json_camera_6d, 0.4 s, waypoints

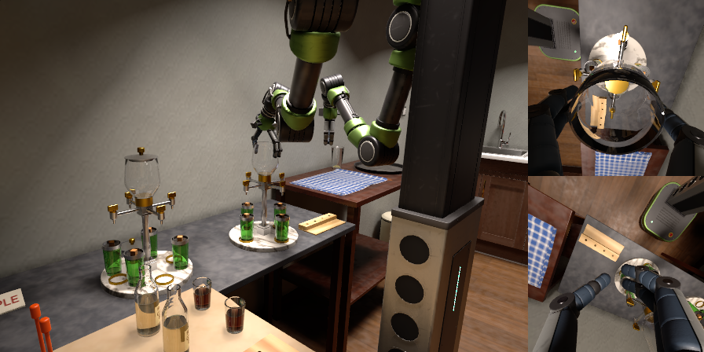R 267 -146 1493, -2 97 23, -17 23 -96, 15, tips 0 -16 145, 12 16 147, -12 15 147. L 7 -96 1431, -1 97 23, -73 -16 67, 100, tips 0 58 145, 12 -59 147, -12 -59 147. Base. Camera 608, 2 -97 -23
{"right": {"position": [0.267, -0.146, 1.493], "rotation": [0.986, 0.056, -0.158, -0.167, 0.225, -0.960], "gripper": 0.015, "thumb": [0.000, -0.016, 0.145], "index": [0.012, 0.016, 0.147], "middle": [-0.012, 0.015, 0.147]}, "left": {"position": [0.007, -0.096, 1.431], "rotation": [-0.685, 0.160, -0.710, -0.728, -0.159, 0.667], "gripper": 0.100, "thumb": [0.000, 0.058, 0.145], "index": [0.012, -0.059, 0.147], "middle": [-0.012, -0.059, 0.147]}, "base": [0.000, 0.000, 0.000]}

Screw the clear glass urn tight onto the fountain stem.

{"right": {"position": [0.268, -0.146, 1.493], "rotation": [0.986, 0.056, -0.158, -0.167, 0.225, -0.960], "gripper": 0.014, "thumb": [0.000, -0.016, 0.145], "index": [0.012, 0.015, 0.147], "middle": [-0.012, 0.016, 0.147]}, "left": {"position": [0.006, -0.096, 1.432], "rotation": [0.299, 0.232, -0.926, -0.954, 0.059, -0.293], "gripper": 0.099, "thumb": [0.000, 0.059, 0.145], "index": [0.012, -0.057, 0.147], "middle": [-0.012, -0.058, 0.147]}, "base": [0.000, 0.000, 0.000]}
